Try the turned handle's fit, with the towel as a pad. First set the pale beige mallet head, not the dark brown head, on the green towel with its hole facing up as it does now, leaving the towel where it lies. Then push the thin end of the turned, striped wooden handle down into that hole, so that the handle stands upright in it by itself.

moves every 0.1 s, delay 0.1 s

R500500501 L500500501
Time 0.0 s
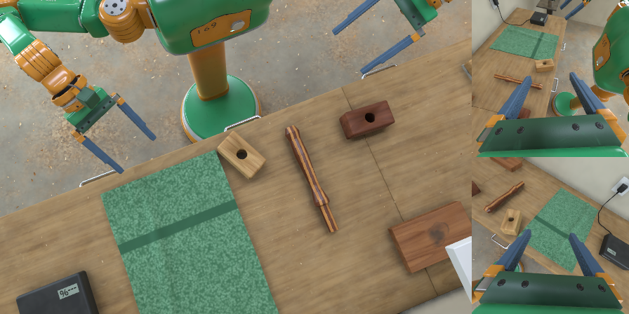C581 R446672279552566446436489424080e385654348 L549654326430559460441484579080e579652387

R503502499501500501500
R509506496503500502500 L499500501
R517512492505501503500
R525517490506501505500
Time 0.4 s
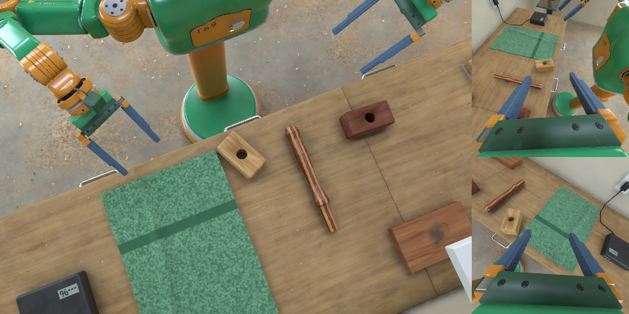C581 R449673278551569448436490424080e385653344 L548654326430559460441484579080e579652387

R532521490507501506500
R538524492508501506500
R541526498508501505500
R542527504507501505500
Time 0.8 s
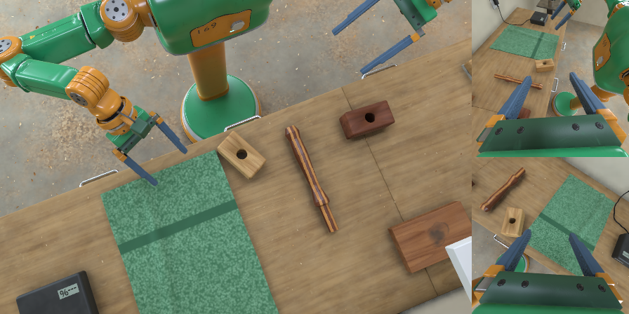C581 R464683274543579456435493424080e391653321 L549654326430559460441484579080e579652387

R540528511507501505500e538511454
R538530517507501505500e543511461
R535530521508501505500e541510469
R533530525508501505500
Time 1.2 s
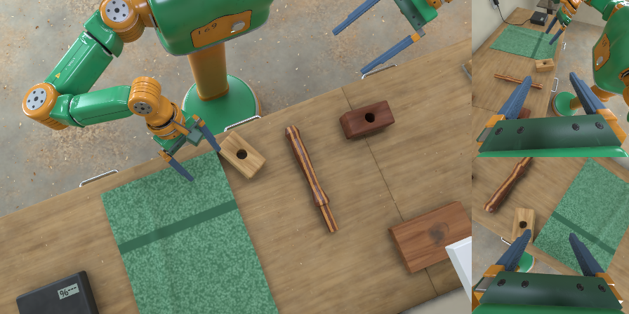C581 R481696279535586464434496425080e407658301 L549655326430559460441484579080e579652387

R528528526508501505500
R523525525507500504500
R516519521506500503500
R510513515504500502500
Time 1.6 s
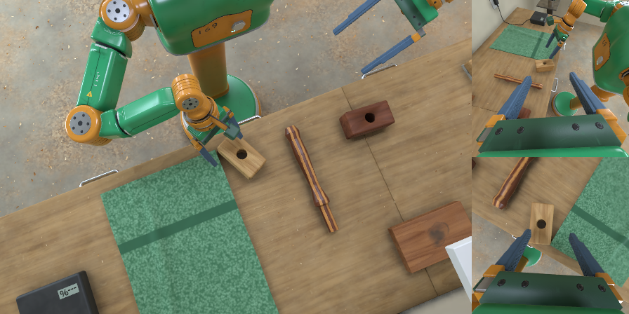C581 R492707289528592473434498425080e425662293 L549655326430559460441483579080e579652387

R504508510503500501500
hold
hold
hold
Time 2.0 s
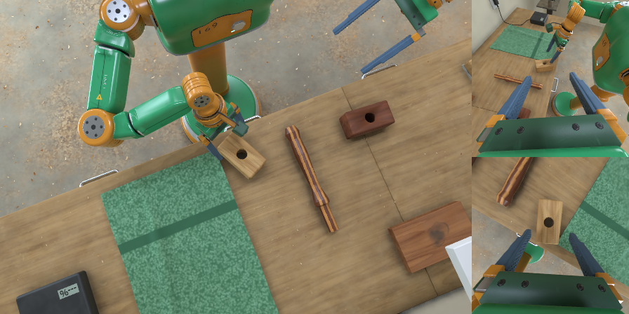C581 R494710293526594476433500425080e430664292 L549654326430559460441483579080e579652387

hold
hold
hold
R498500501
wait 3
R501506500
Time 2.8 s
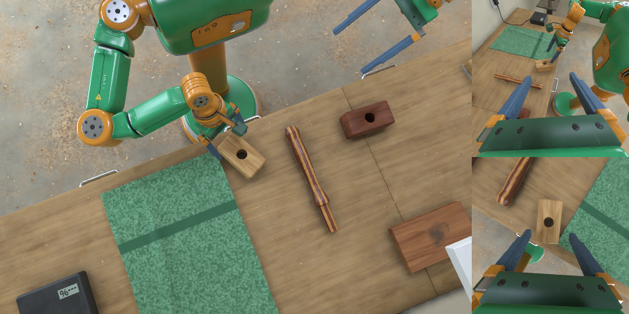C581 R494710293527593476433500425080e430664292 L549654326430559460441483579080e579652387

R504513498
R506521496499500499500
R508527495
R509532494499501499500
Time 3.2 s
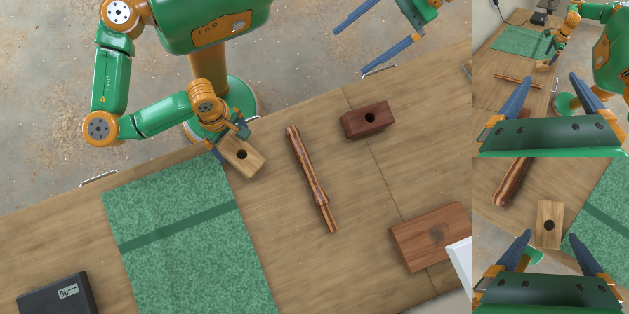C581 R496717291527593476433500425080e431667292 L549655326430559460441483579080e579652387

R509532493
R507528493
R505524494
R504518496
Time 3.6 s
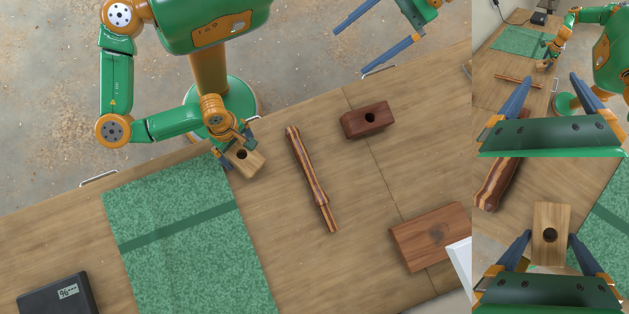C581 R501730288527593475433499426080e433674294 L549655326430559460441483579080e579652387

R502512498
R500506499
hold
hold
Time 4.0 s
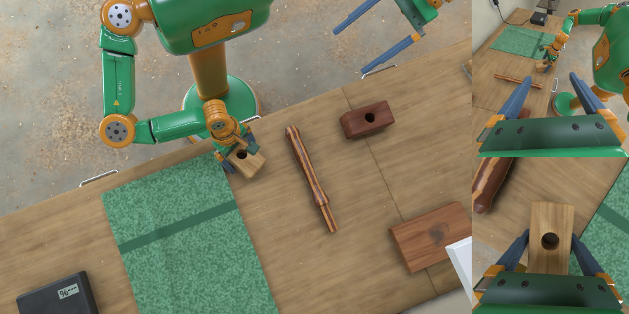C581 R502734287527593475433500426080e434677295 L549654326430559460441483579080e579652387

R499500501500499499460
R499500501500499500460
R499500501500500500460
R499500500500500500490
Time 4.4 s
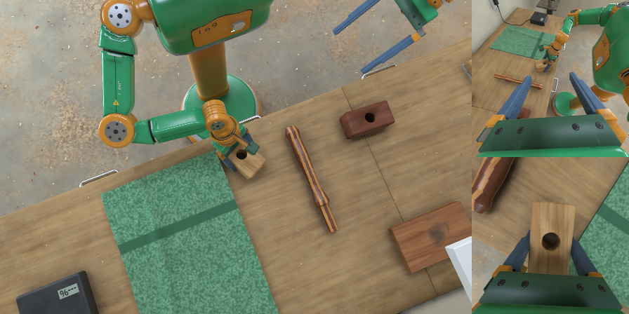C581 R502734287527593475433500426066e434677295 L549654326430559460441483579080e579652387

R499500500500500500490
R499500500500500500490
hold
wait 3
R497492500
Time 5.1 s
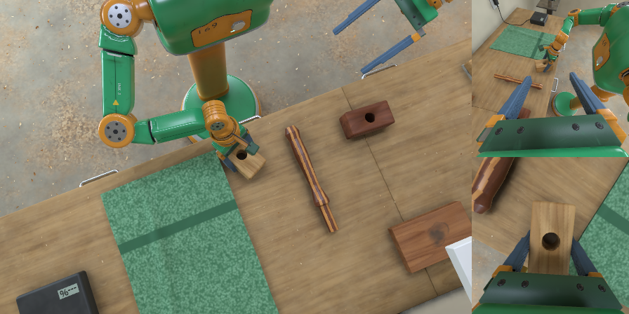C581 R502734287528593475433500426066e434677295 L549654326430559460441483579080e579652387

R495484498500501500500
R491475493500503500500
R485469488499505500500
R475472480499508500500
